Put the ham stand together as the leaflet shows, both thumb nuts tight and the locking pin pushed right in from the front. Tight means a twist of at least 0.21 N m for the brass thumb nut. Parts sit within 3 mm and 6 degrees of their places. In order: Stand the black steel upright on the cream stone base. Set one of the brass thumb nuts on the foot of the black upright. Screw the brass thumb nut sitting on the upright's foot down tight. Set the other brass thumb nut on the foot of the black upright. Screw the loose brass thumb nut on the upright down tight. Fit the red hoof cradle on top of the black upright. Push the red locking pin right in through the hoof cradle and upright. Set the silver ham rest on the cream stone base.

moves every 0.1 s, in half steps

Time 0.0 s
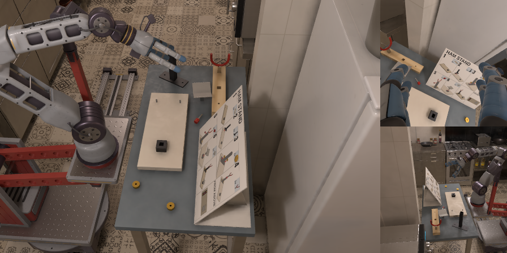C550 R488682479582558501527463411126t518426647i518574647m482574647r482426647e347659454

hold
E490490
E468468
E443443
E430430
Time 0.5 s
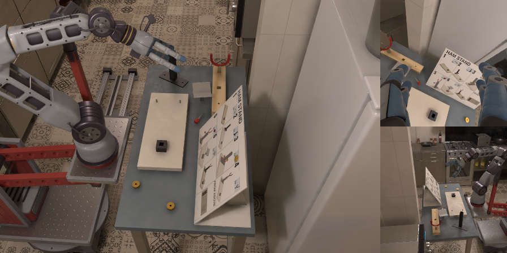C550 R488682479582558501527463411126t518426647i518574647m482574647r482426647e347659454

E440440
hold
hold
hold
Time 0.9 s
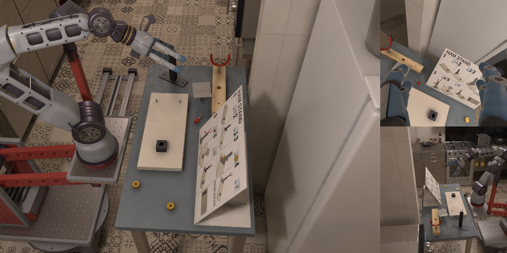C550 R488682479582558501527463411126t518426647i518574647m482574647r482426647e347659454

hold
hold
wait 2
B500504500
B500515500
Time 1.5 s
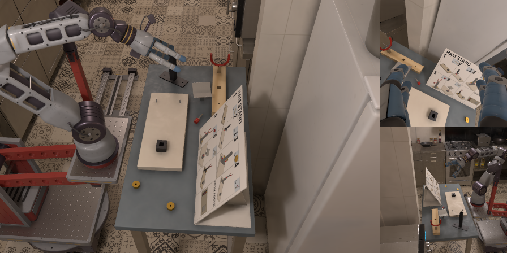C550 R488682480582558501527463411126t518426647i518574647m482574647r482426647e347659454

B500530500
B499545500
B499556500
B499563500
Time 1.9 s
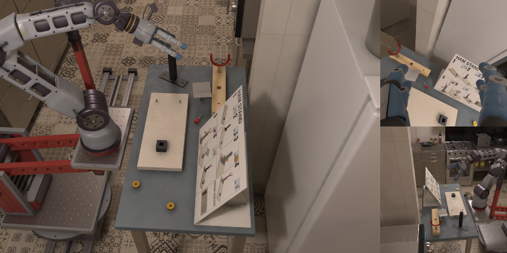C550 R490682498582557501527463411126t518426647i518574647m482574647r482426647e348659470

B500565500
B499563500
B499556500
B499546500
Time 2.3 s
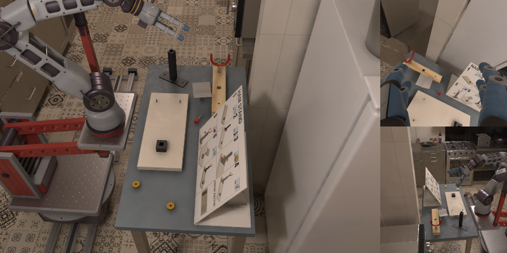C550 R491682520582557501527463411126t518426647i518574647m482574647r482426647e350659495

B500532500
B500516500
hold
hold
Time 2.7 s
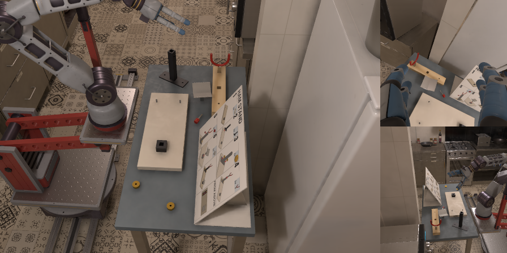C550 R492682529582558501527463411126t518426647i518574647m482574647r482426647e351659504

hold
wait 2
R500502500
R500508500e502508499
R500518500e501520497
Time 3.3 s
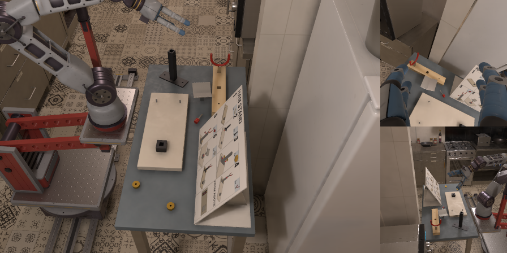C550 R492683529582557501527463411126t518426647i518574647m482574647r482426647e351660503

R502530499e503534496
R500540500e503544496
R500552500e502548495
R500556500e499548494
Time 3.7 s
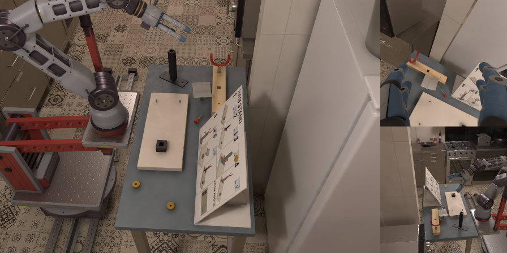C550 R493689529582558501527463411126t518426647i518574647m482574647r482426647e351668502

R500552500e500546496
R500544500e501546497
R498540501e501546497
R500544500e501546497
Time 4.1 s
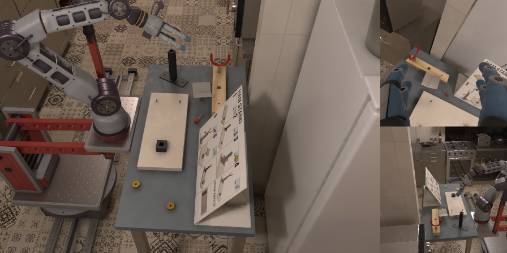C550 R493700529582557501527463411126t518426647i518574647m482574647r482426647e351677502

R498546501e499546498
R500544500e500544500
R500544500e500544500
R500546500e501544502
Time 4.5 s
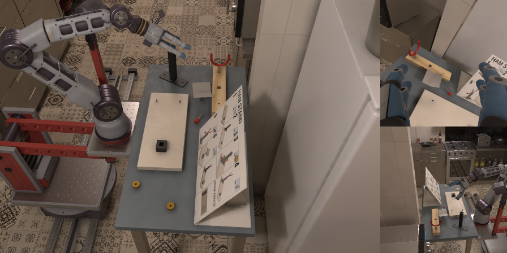C550 R492709529582557501527463411126t518426647i518574647m482574647r482426647e351686502

R498546501e498544501
R498540501e499542503
R500542500e497542504
R500546500e498542505
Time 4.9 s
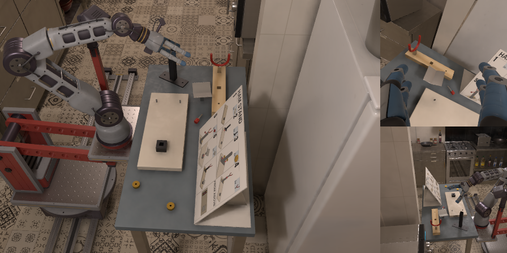C550 R492718529582557501527463411126t518426647i518574647m482574647r482426647e351694502

R500546500e498542505
R500544500e498542505
R500542500e497542508
R500536500e497540508
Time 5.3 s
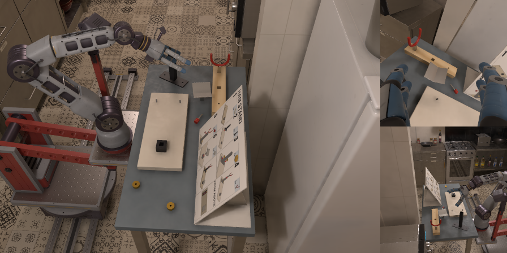C550 R492727529582558501527463411126t518426647i518574647m482574647r482426647e351703503

R500526500e500534509
R502514499e501520506
hold
hold
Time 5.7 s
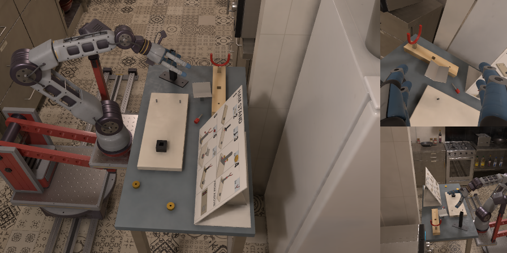C550 R492730529582557501527463411126t518426647i518574647m482574647r482426647e351707505

hold
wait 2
R499500507493494503500t500504500i500496500m500496500r500504500
R496498515485486505500t500507500i500493500m500493500r500507500
R492496526472474511500t500510500i500490500m500490500r500510500
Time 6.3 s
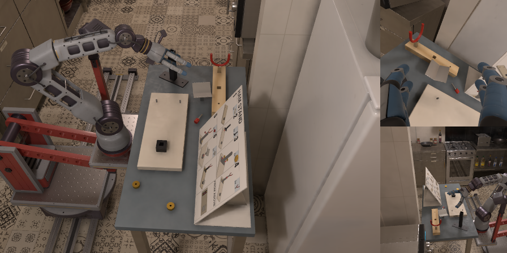C550 R492730530581559502532460414124t518430647i518570647m482570647r482430647e352707503

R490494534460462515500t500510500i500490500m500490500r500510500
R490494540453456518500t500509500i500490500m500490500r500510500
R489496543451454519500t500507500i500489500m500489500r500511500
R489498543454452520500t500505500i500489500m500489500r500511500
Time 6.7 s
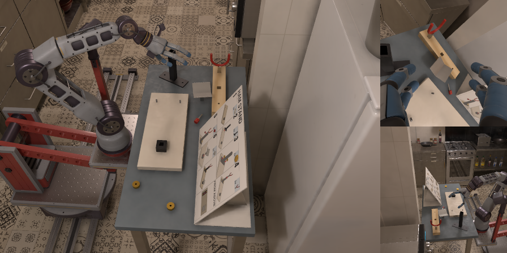C550 R490730537573569504558443442099t518442647i518557647m482557647r482443647e359704499

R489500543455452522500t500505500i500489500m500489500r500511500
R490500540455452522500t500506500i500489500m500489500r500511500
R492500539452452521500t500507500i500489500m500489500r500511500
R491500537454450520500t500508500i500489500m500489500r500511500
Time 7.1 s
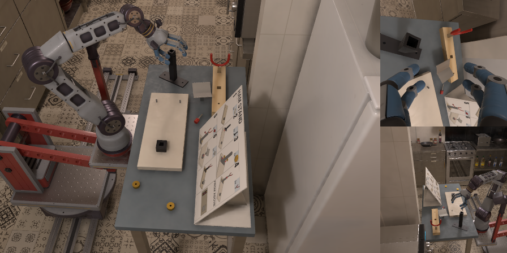C550 R487730545561579503579440485079t518449647i518544647m482544647r482456647e370699497

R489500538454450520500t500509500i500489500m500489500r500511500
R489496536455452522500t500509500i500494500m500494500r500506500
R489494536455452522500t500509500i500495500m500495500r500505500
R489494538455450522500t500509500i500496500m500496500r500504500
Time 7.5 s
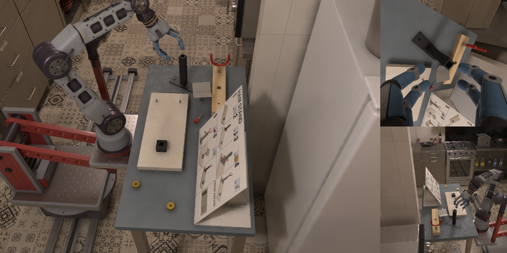C550 R485729553549587495584455530059t518460647i518535647m482535647r482465647e381695499

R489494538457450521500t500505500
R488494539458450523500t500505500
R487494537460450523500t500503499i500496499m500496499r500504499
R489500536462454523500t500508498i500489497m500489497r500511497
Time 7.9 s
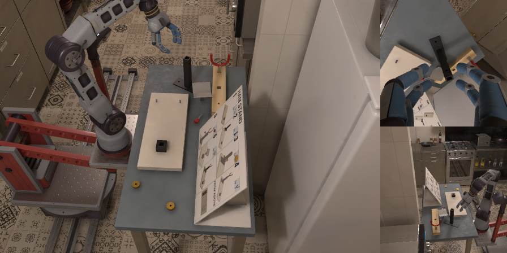C550 R482728559540590485573478564050t518466647i518532647m482532647r482468647e393692505

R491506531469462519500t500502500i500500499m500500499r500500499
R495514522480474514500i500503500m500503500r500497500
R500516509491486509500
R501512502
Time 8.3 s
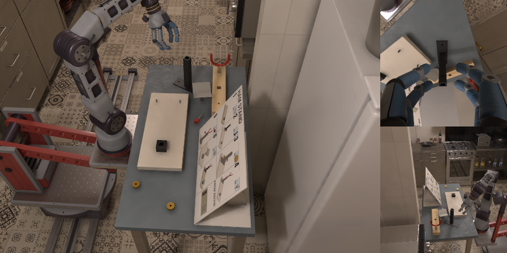C550 R481729564534591477557499582045t518469647i518530646m482530646r482470646e398691509

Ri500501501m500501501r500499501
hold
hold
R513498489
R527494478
